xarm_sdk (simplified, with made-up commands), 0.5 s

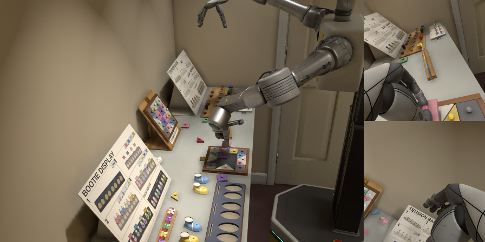R 624 -10 518, 5 0 -100, 100 0 5, 104, tips 9 -10 133, 25 112 135, 7 113 135, -11 113 131. L 481 313 61, -16 -13 -98, -41 91 -6, 0, tips 18 -38 122, 19 -62 124, 7 -47 75, -11 -45 67. Camera 195 1583 880, 32 -82 -47, -94 -33 -6
right.set_servo_cartesian([624.0, -10.4, 518.4, 176.9, 0.0, 90.1])
right.set_gripper_position(850)
right.move_thumb(8.8, -9.9, 133.1)
right.move_index(24.9, 112.2, 134.9)
right.move_middle(6.5, 112.7, 135.3)
right.move_ring(-11.4, 113.1, 131.3)
left.set_servo_cartesian([480.8, 312.9, 61.0, -176.5, -11.4, -156.5])
left.set_gripper_position(2)
left.move_thumb(17.6, -37.9, 122.1)
left.move_index(18.8, -61.7, 124.0)
left.move_middle(7.1, -46.9, 74.9)
left.move_ring(-10.7, -44.6, 66.5)

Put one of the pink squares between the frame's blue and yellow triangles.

right.set_servo_cartesian([624.5, -10.8, 518.4, 177.0, 0.0, 90.1])
left.set_servo_cartesian([448.1, 346.9, 39.8, -176.7, -12.1, -155.8])
left.set_gripper_position(3)
left.move_thumb(17.6, -40.5, 121.4)
left.move_index(18.9, -58.7, 122.8)
left.move_middle(7.0, -47.3, 74.7)
left.move_ring(-10.7, -44.7, 66.3)
